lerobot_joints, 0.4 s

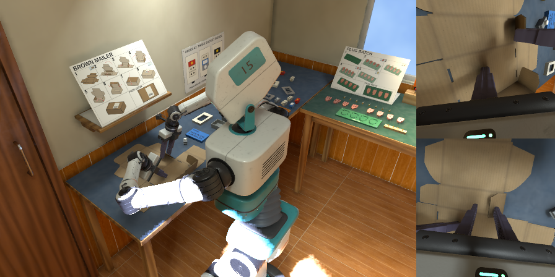R joints 96 21 -113 76 -84 56 -125, 587 -76 60, 21 17 -96, 2 -99 -17, 42. L joints 66 30 -82 79 -82 56 -141, 514 19 16, 1 -59 -81, 1 -81 59, 0. Torso joints 336. Base. Camera -482 881 1167, 51 -63 -58, -79 -61 -4
{"right_j1.pos": 95.6, "right_j2.pos": 20.8, "right_j3.pos": -113.1, "right_j4.pos": 76.1, "right_j5.pos": -83.6, "right_j6.pos": 55.7, "right_j7.pos": -125.5, "right_grip.pos": 33, "left_j1.pos": 66.2, "left_j2.pos": 30.4, "left_j3.pos": -82.1, "left_j4.pos": 79.3, "left_j5.pos": -82.0, "left_j6.pos": 56.2, "left_j7.pos": -140.7, "left_grip.pos": 0, "t1.pos": 336.3, "forward.pos": 0.0, "left.pos": 0.0, "turn_left.pos": 0.0}

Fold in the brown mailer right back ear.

{"right_j1.pos": 95.3, "right_j2.pos": 20.6, "right_j3.pos": -112.9, "right_j4.pos": 75.2, "right_j5.pos": -83.1, "right_j6.pos": 56.0, "right_j7.pos": -126.3, "right_grip.pos": 33, "left_j1.pos": 65.1, "left_j2.pos": 29.1, "left_j3.pos": -83.2, "left_j4.pos": 77.4, "left_j5.pos": -83.0, "left_j6.pos": 55.6, "left_j7.pos": -141.2, "left_grip.pos": 4, "t1.pos": 335.1, "forward.pos": 0.1, "left.pos": 0.0, "turn_left.pos": 0.0}
